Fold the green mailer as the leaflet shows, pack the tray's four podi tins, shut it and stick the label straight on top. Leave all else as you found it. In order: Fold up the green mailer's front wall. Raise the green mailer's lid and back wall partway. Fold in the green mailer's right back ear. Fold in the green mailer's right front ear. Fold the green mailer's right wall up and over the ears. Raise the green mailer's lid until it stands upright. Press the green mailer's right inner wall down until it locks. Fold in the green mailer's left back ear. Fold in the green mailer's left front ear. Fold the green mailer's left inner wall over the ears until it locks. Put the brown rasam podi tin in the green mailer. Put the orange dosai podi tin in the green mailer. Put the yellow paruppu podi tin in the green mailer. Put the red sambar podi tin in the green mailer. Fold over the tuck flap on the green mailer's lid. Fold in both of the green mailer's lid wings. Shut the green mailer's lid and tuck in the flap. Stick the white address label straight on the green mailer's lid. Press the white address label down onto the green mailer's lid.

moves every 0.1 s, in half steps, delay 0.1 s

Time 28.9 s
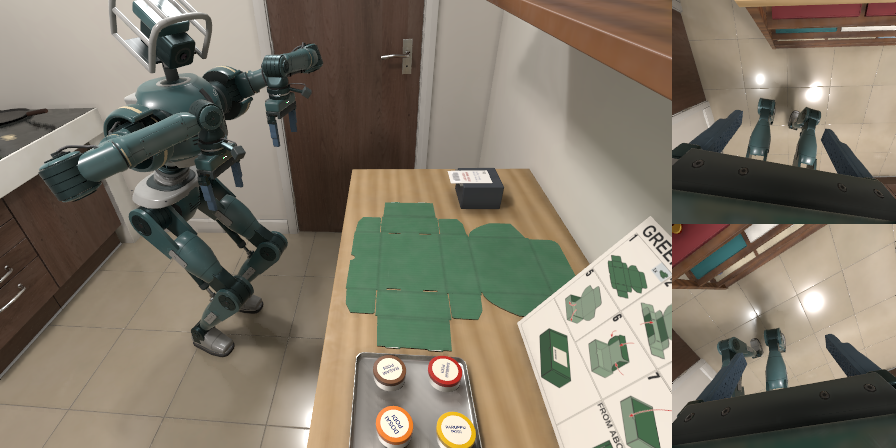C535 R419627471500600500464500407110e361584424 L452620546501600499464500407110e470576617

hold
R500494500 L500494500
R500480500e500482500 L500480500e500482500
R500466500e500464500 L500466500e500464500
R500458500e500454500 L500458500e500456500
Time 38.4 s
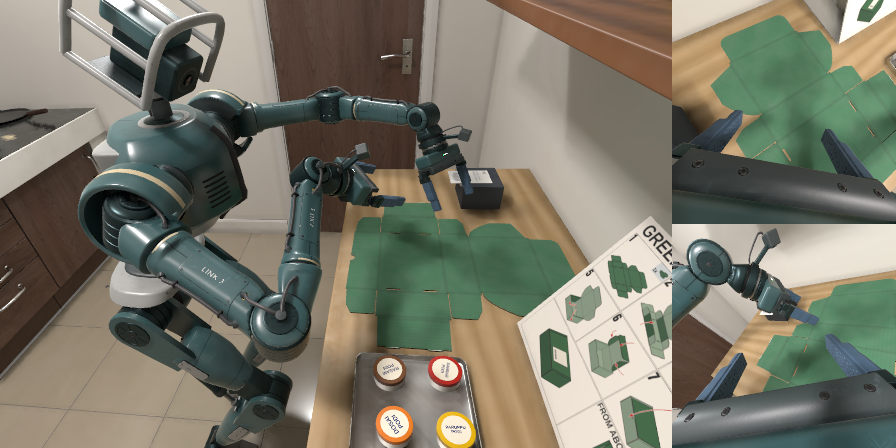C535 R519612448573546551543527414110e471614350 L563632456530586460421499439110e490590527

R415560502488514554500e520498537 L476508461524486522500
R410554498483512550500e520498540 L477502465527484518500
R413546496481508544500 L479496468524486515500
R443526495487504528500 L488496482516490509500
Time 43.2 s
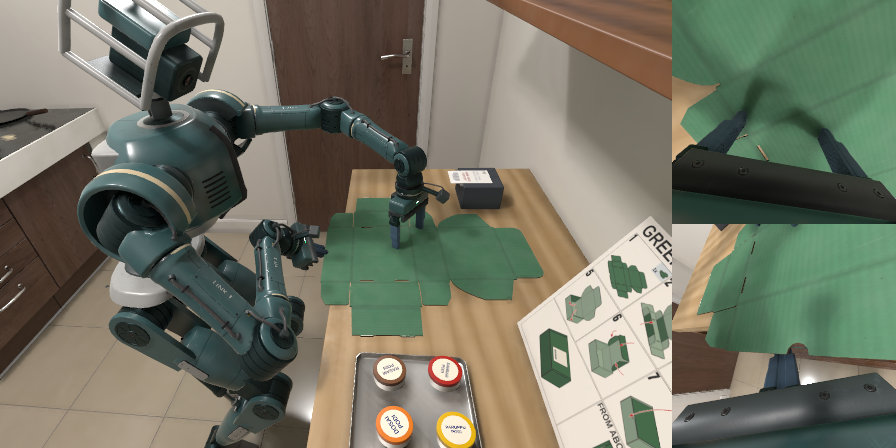C535 R484668457563564544524538411000e460639359 L537658460502600500432501426100e492594520

R509458484496498505500
R511446488493500507500
R516442494490502507500e539464519
R522440497486504504500
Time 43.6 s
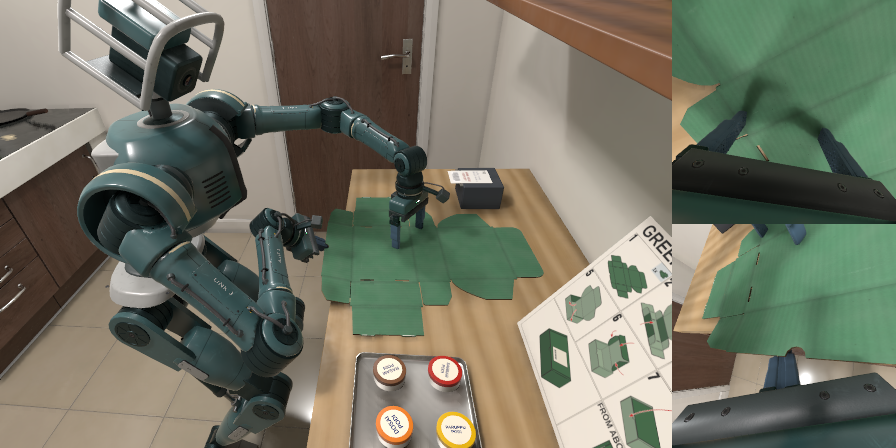C535 R485659455559568542523536410000e463635358 L537658460501600499433500426100e492595520

R532440498483504504500
R543448500483504504500 L492520506
R552456499484502506500
R559470499487502506500
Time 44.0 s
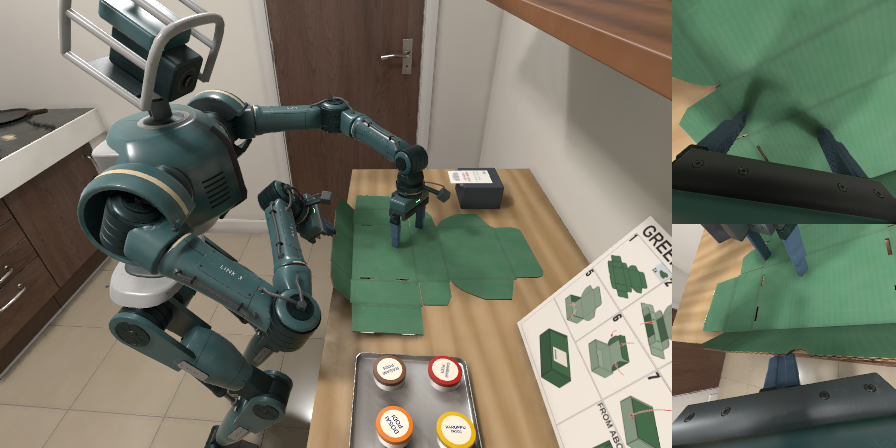C535 R492648454558575533520526405000e471627364 L537658460500600498433499426100e492595521

R565480497492502506500e519466507 L493518504
R566496494494502506500e512474499
R560510496494502506500
R551518497496500505500 L493518504
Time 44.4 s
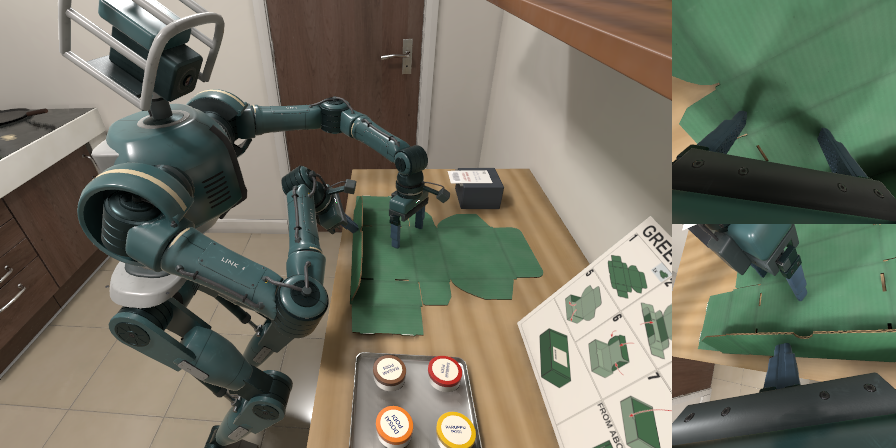C535 R503646454553580528518521404000e475621366 L537658460501600499433499426100e492595520

R544520497
R535526495498500501500
R529528497
R524528500 L492518503
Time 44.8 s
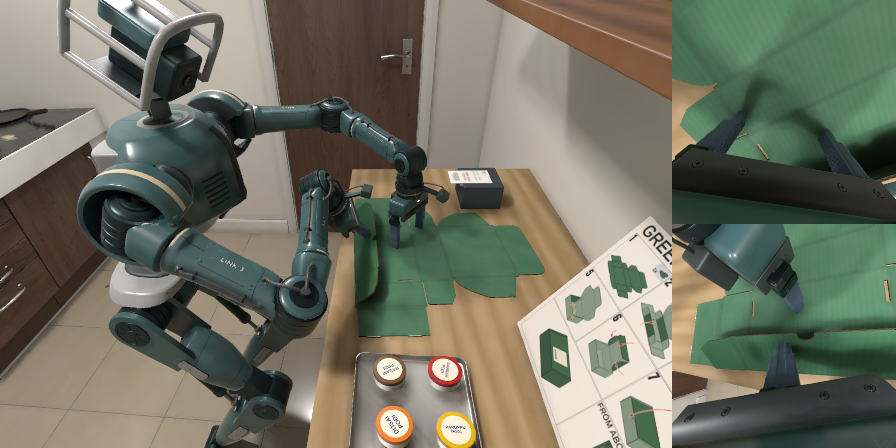C535 R510650453551582526518520404000e475621366 L537658461502600500433501426101e492595520

R522534500
R522538500498502501500
R522542500 L492520503
R519542499
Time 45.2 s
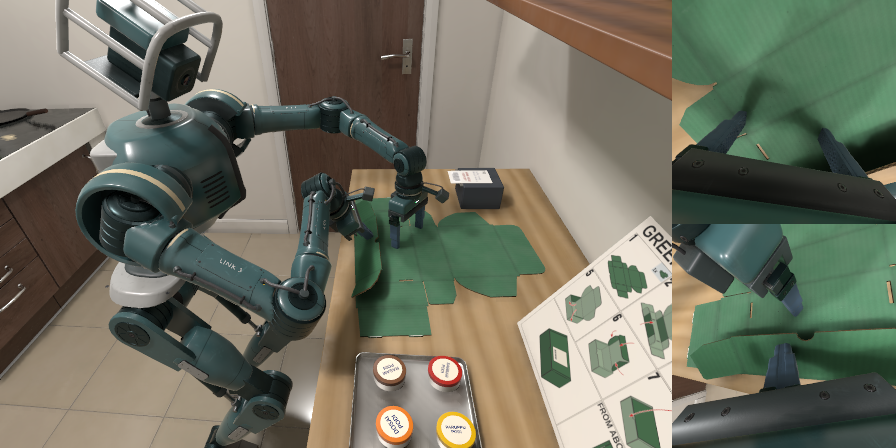C535 R511651453552581526518520404000e475622365 L537658461502600500433501426100e492595520

hold
R517538500 L494522502
hold
hold
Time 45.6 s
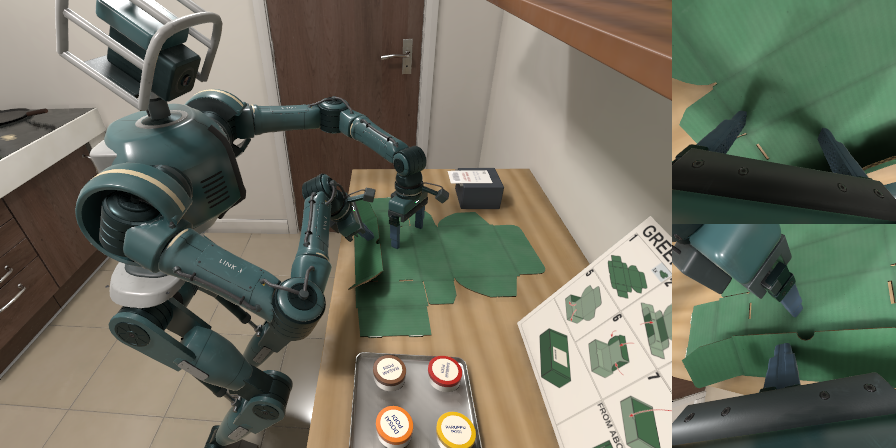C535 R511652453552581526518520404000e475622365 L537659461502600500433501426100e492595520

hold
hold
L494520502
hold
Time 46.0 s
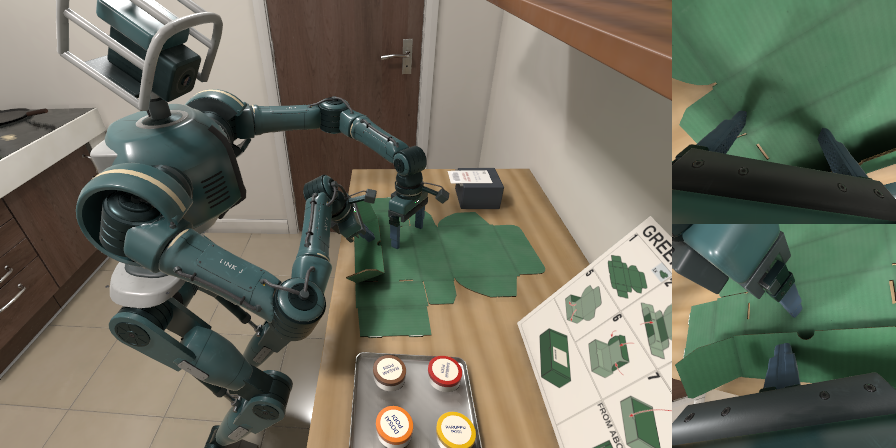C535 R512653453552581526518520404000e475622366 L537659461502600500433501426100e492595520

hold
hold
hold
hold
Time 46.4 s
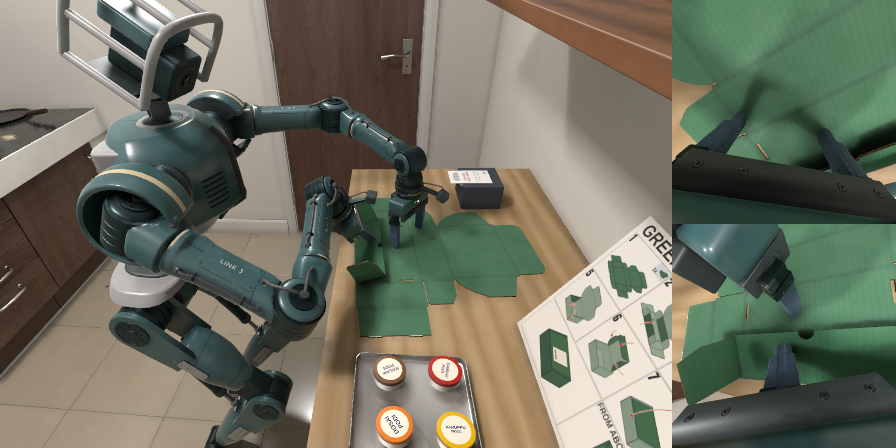C535 R512653453552582526518520404000e474623366 L537659461502600500433501426100e492595520

R507520500
R497502499
R486484500499498503500
R476468500e508482497
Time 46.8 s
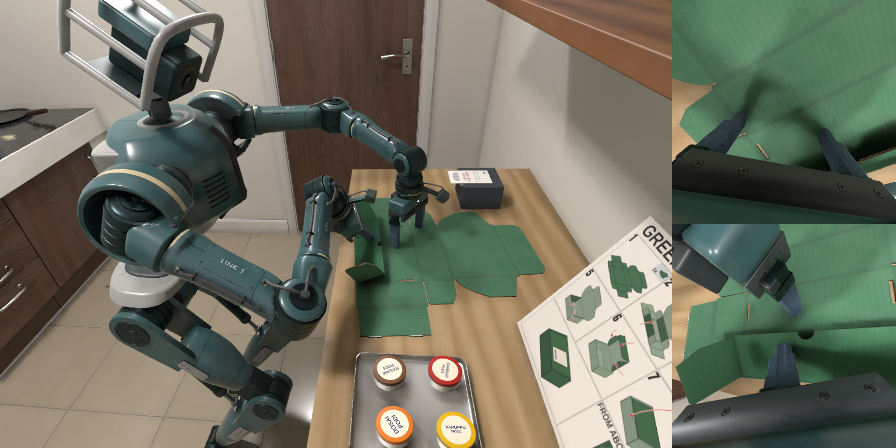C535 R511652453552582526518519403000e475622366 L537659461502600500433501426100e492595520

R466460499500498500500
R458466499501498497500
R448476501502498496500 L492516503499504503493
R442486503503500498500 L486492500499526503500
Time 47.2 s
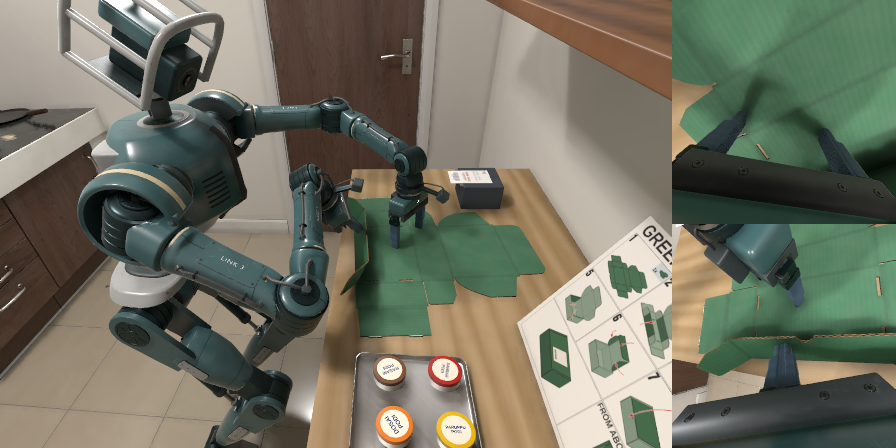C535 R503644453552581527520520404000e476620365 L537659461502600500433501426100e492595520

R443488497505500497500 L479464497499550503487
R469472468509502499500e490496461 L481438493498560501500
R500454435516502502500e477482419 L479430495500560500494
R524446417521504505500 L481430493500560500500
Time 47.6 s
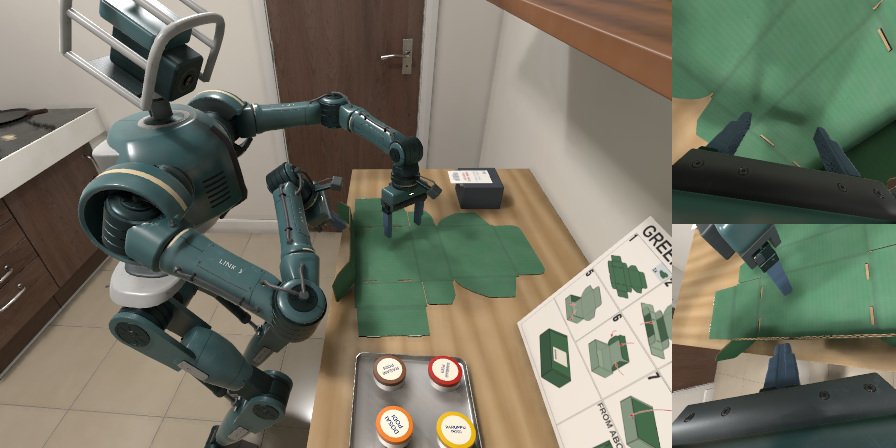C535 R494639449553579531519524405000e475621363 L533650460500600500412500453083e492592522

R536450413522504507512 L478432496500560500493e497460507
R561468415524508510500 L461438495500558500500
R585490421527514515522 L440448497500550500494
R600502423529516519500 L418470500500530500500
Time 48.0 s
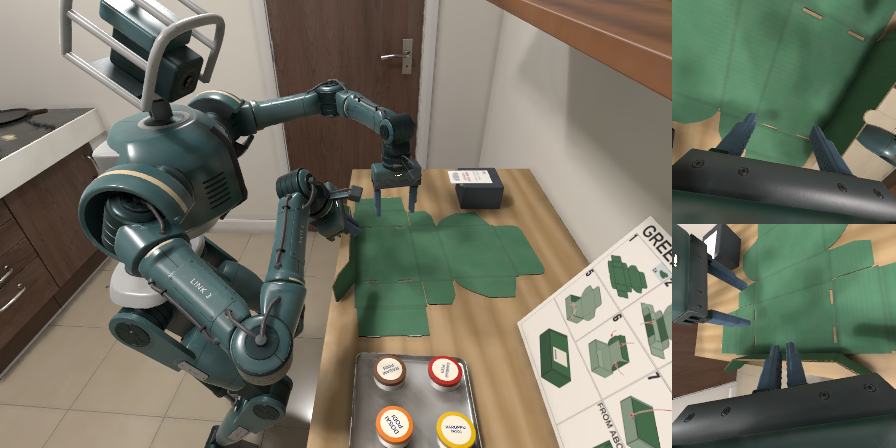C535 R504631431550576542513542410013e465617341 L526636459500600500400500494070e491584524

R603504424529516519516 L400492505500510500493
R605502422531518518500 L394510504
R603504424531518518513 L406522503499500503489e490502524
R603504424528518517500 L441548501e497516509
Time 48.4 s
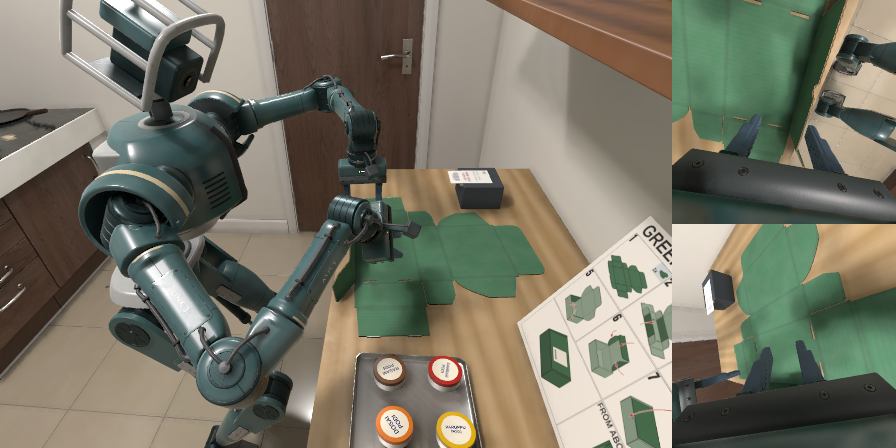C535 R526631415545572553495562421037e456617332 L505635459501600500400501503057e488583531

R604504425528516517512 L478570500501498502488e501532502
R604504425529516519500 L497582499e503538498
R603508428529516519507 L503576501
R597516444524516515500 L502544499
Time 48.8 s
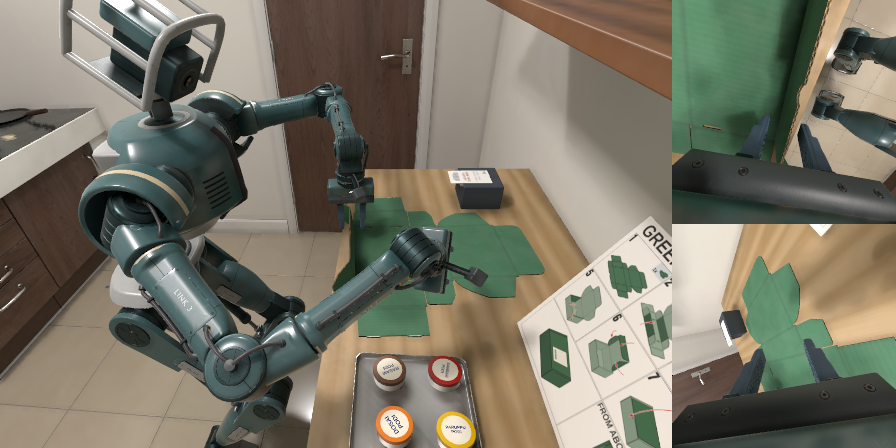C535 R549631399542565563477575438058e458618334 L501649459500600500400500503041e488588533

R589538464517512510500 L500518500
R575558490509506506500
R557564510
R532546512
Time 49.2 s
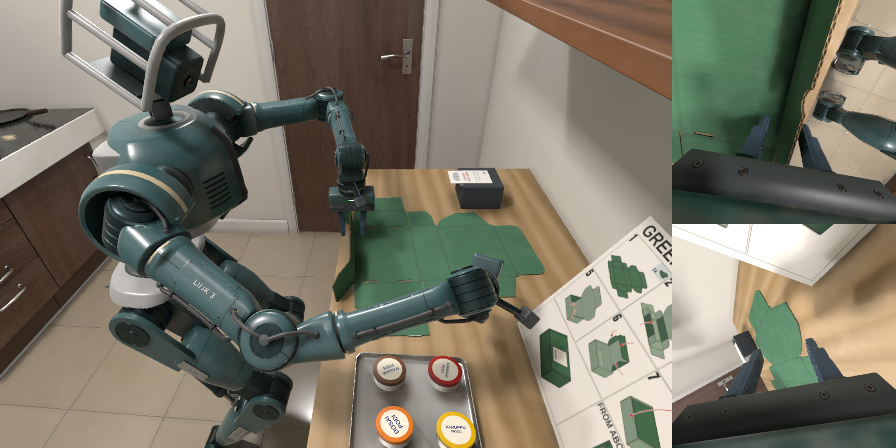C535 R566639393542560568468580450059e468617346 L501653459500600500400500503041e488591532

hold
hold
hold
L504504499500500500485
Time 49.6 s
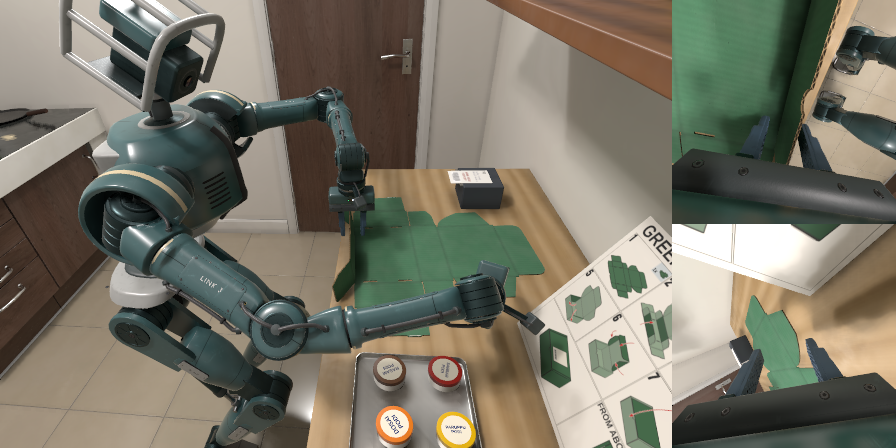C535 R569643394543560568468580449059e471617351 L501653459500600500400500503041e488591532

L507506500
hold
hold
L500500500498500501474
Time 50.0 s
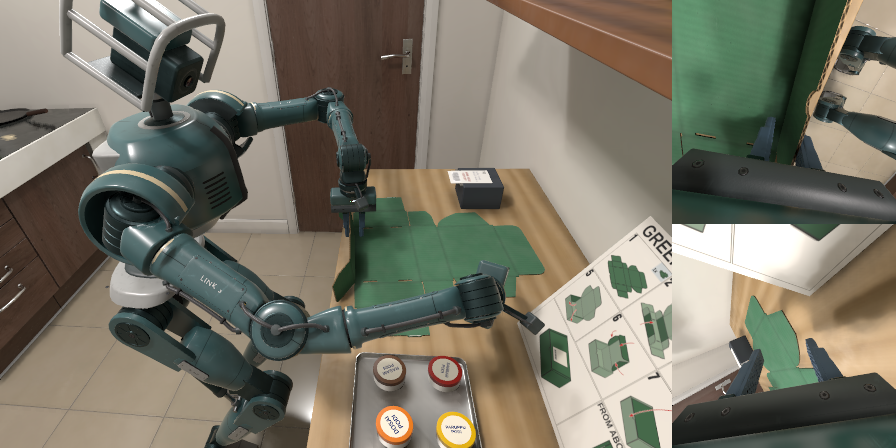C535 R569643394543560567468580449059e471618351 L502654459500600500400500503026e488591532

hold
hold
hold
L498500501
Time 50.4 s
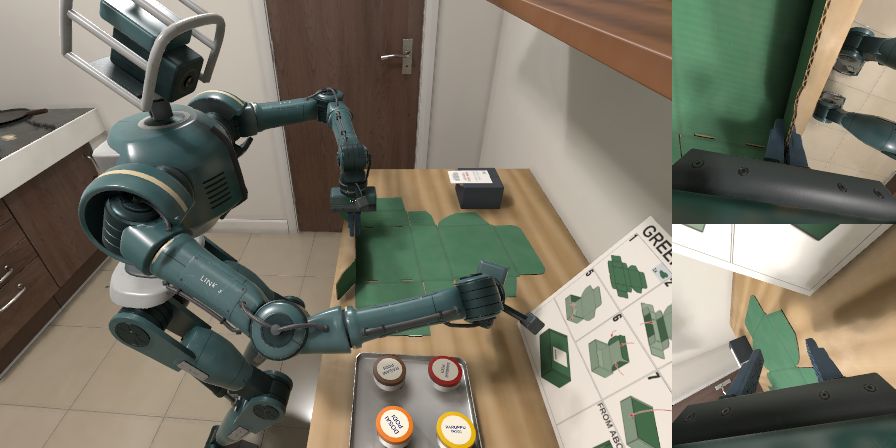C535 R569643394543560567468580449059e471618351 L502654459500600500400500503003e488592533

L499500506500504500500
L499500510500510500500
L498500511500512500500
L498500511500512500500
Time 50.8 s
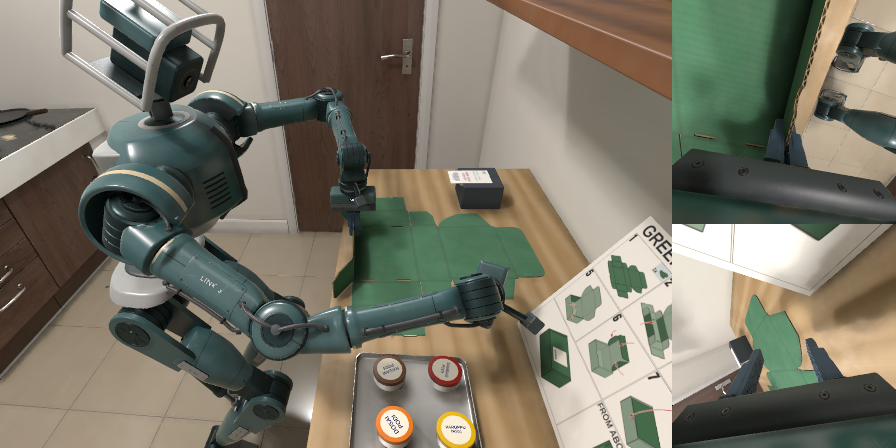C535 R569643394543560567468580449059e471618351 L501654461500600500400500507003e487592534

hold
hold
hold
R502502503 L499492503490502499500
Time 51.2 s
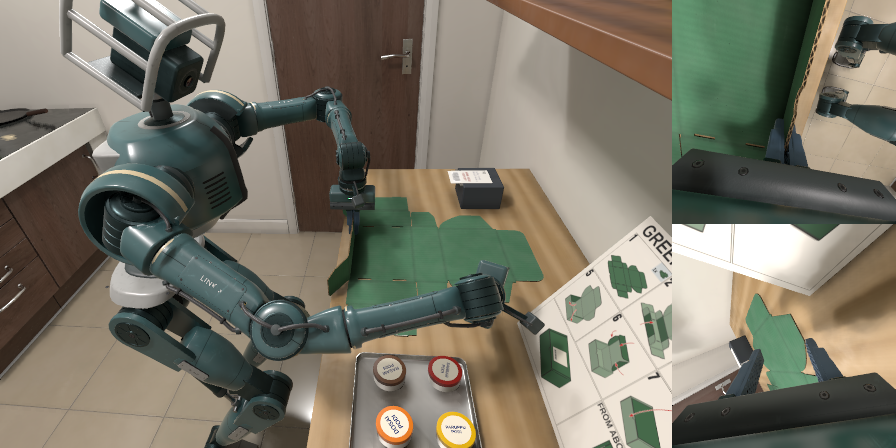C535 R569643394543560567468580449059e471618351 L501654462500600500401500511003e487591535

R506502506 L500482507481502501500
R507502507500502500500 L501478509475500502500
R506500506 L502480506476498504500
R503502505 L502480506478498503500
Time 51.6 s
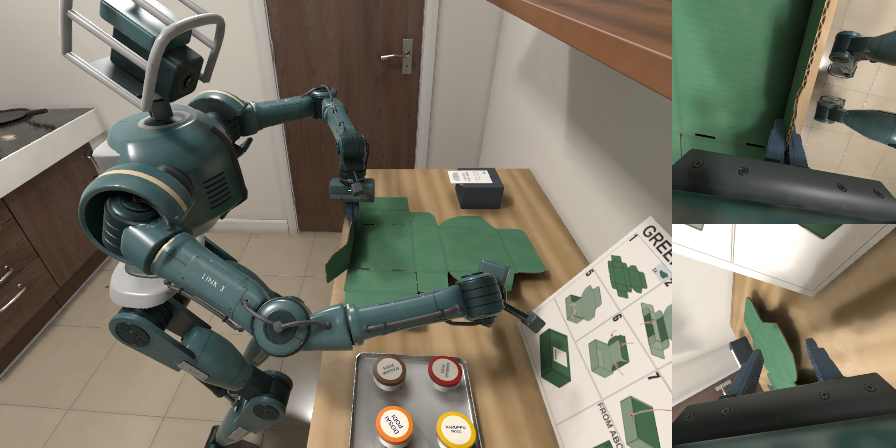C535 R570644395543560567468580449059e471617352 L501650463499599487401501512003e483592541

R506502508 L502484506481500503500
R507506529500502500500 L499490503488500503500
R510508547
R509510557500502500500
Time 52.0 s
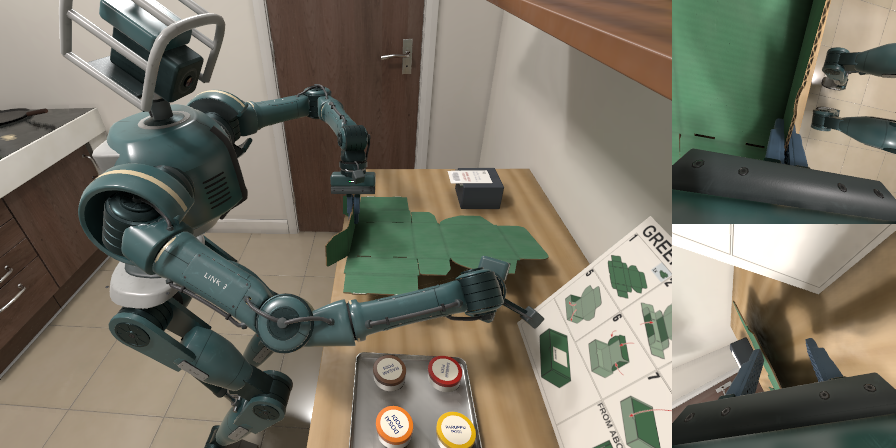C535 R571644399544560567467580449059e472617354 L501648464497597476401500512003e479593548

R509510557 L500500500497500499500
R508512555500502500500e510500525 L500502500500500500500
R509512552500504500500 L501504497502500499500
R509510549 L499506496504500499500
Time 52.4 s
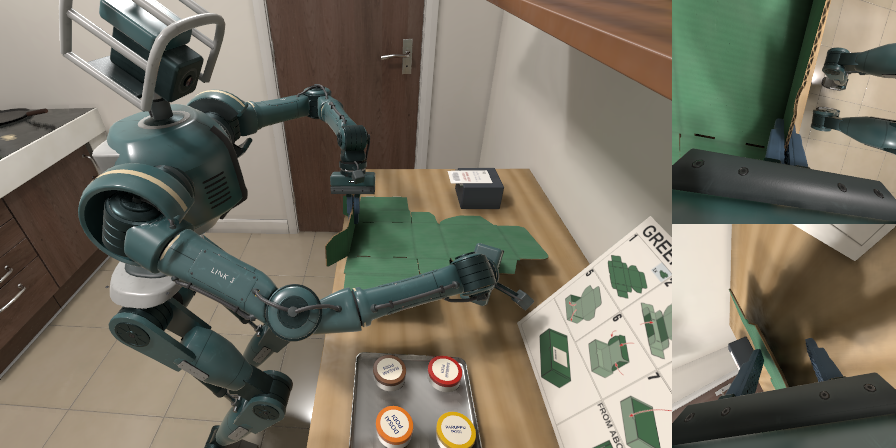C535 R573647411544560566466580450059e475618360 L501648464497597477401500512003e479593548

R507510546500502500500 L499508496507500500500
R505508528 L501508497509500499500
R502502511 L501510497509500499500
L499510496509500499500
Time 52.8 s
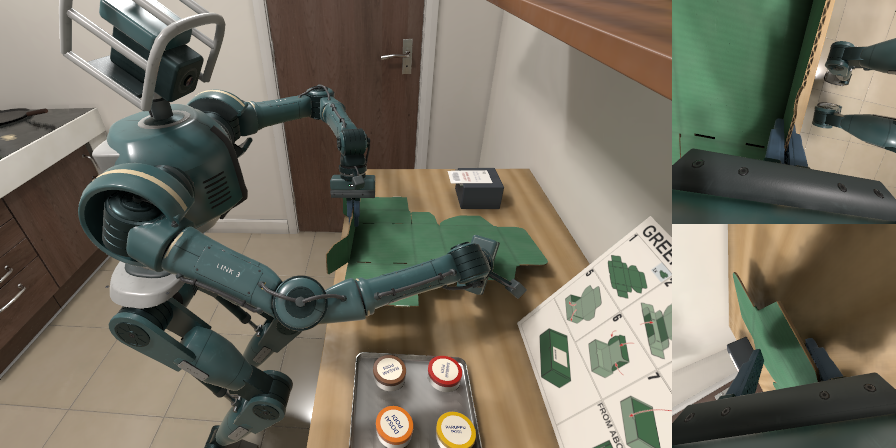C535 R574649419545560565465580450059e476619365 L501649463498598482401500511003e481593545

L498510497512502499500
L498510497512502499500
L498510497512502499540
L498510497508502497540
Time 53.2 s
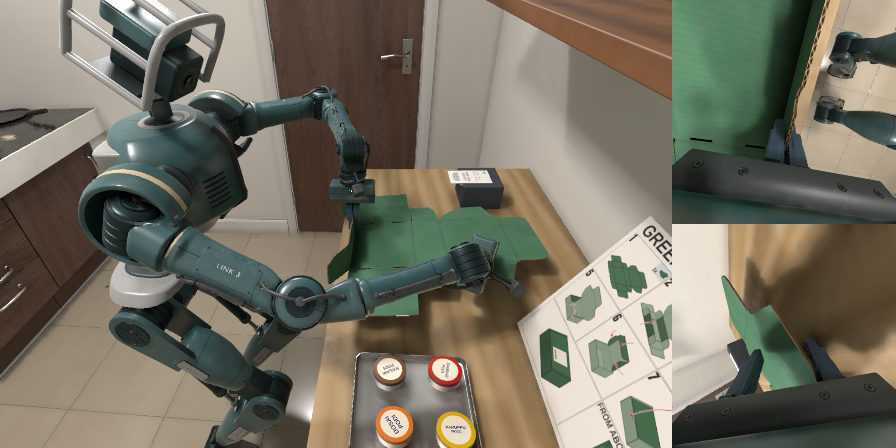C535 R574649419545560566466580450060e476619365 L501651463499600490401500511003e483592541

L499508498504502495540
L500508500504500495540
L499508498502500496540
L499508498502500496540
